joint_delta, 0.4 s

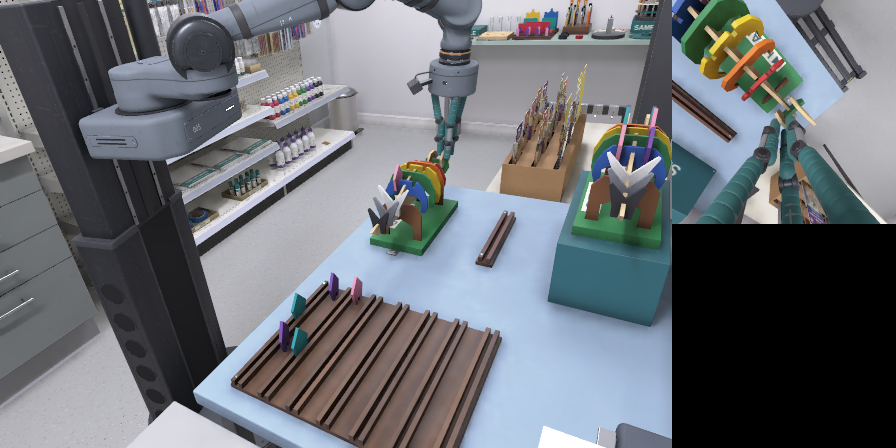R joints 13 -50 69 48 -18 77 -63, 597 273 934, -6 2 -100, -97 23 7, 11. Torso joints 853. Base. Camera 696 -759 1342, -31 81 -49, 95 30 -9

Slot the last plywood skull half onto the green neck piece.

R380681552411498623383489 B500500500
